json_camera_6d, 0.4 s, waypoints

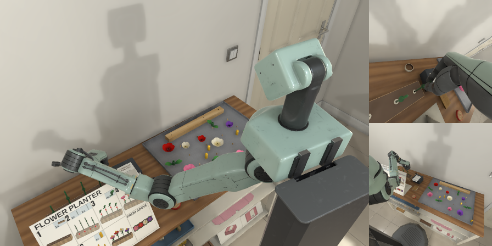R -384 217 1305, 1 73 68, 22 -67 71, 0, tips 19 42 149, 22 63 150, 8 52 83, -13 49 73. Base. Camera 1215, -1 -74 -67
{"arm": {"position": [-0.384, 0.217, 1.305], "rotation": [-0.974, -0.146, 0.171, 0.225, -0.668, 0.710], "gripper": 0.000, "thumb": [0.019, 0.042, 0.149], "index": [0.022, 0.063, 0.150], "middle": [0.008, 0.052, 0.083], "ring": [-0.013, 0.049, 0.073]}, "base": [0.000, 0.000, 0.000]}

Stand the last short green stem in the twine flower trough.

{"arm": {"position": [-0.382, 0.223, 1.313], "rotation": [-0.974, -0.147, 0.170, 0.225, -0.667, 0.710], "gripper": 0.000, "thumb": [0.021, 0.049, 0.147], "index": [0.022, 0.063, 0.149], "middle": [0.008, 0.052, 0.083], "ring": [-0.013, 0.049, 0.074]}, "base": [0.000, 0.000, -0.001]}
